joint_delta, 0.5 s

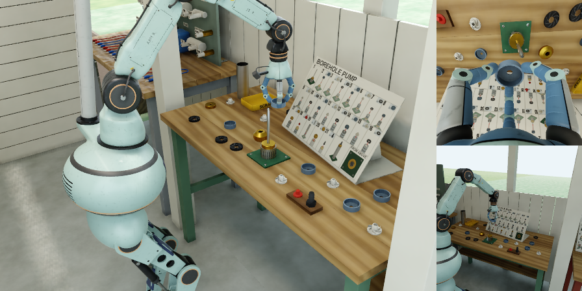R joints 16 23 95 2 54 -75, 482 -144 237, 0 -1 -100, 54 84 0, 46, tips 0 -30 146, 27 16 146, -28 16 146. Torso joints 274. Base. Camera -421 -1302 880, 43 76 -49, 86 -52 -6

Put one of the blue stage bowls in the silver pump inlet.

R468502496499502531485t500510497i488493495m512494496
